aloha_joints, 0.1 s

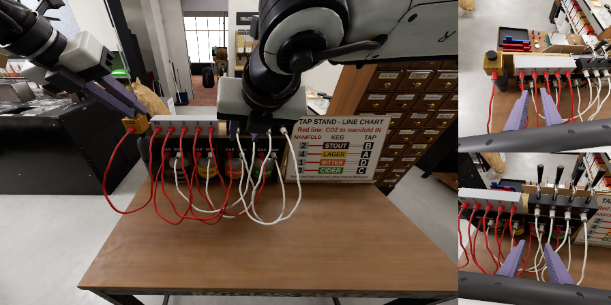R joints 129 25 -96 112 -94 80 -89, 488 -36 353, 65 8 -76, 1 -100 -10, 45. L joints 134 57 -105 101 -77 73 -131, 543 243 395, 57 -23 -79, -1 -96 28, 27. Torso joints 347. Base. Head 0 35. Camera 158 0 534, 82 0 -57, 0 -100 0
[2.347, 1.000, -1.826, 1.765, -1.338, 1.269, -2.279, 0.21, 2.252, 0.432, -1.679, 1.955, -1.633, 1.392, -1.557, 0.35, 0.347, 0.000, 0.000, 0.000, 0.000, 0.611]

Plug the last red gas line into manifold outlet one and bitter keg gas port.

[2.349, 0.900, -1.804, 1.578, -1.252, 1.390, -2.386, 0.35, 2.239, 0.499, -1.637, 1.778, -1.514, 1.413, -1.795, 0.35, 0.347, 0.000, 0.000, 0.000, 0.000, 0.611]
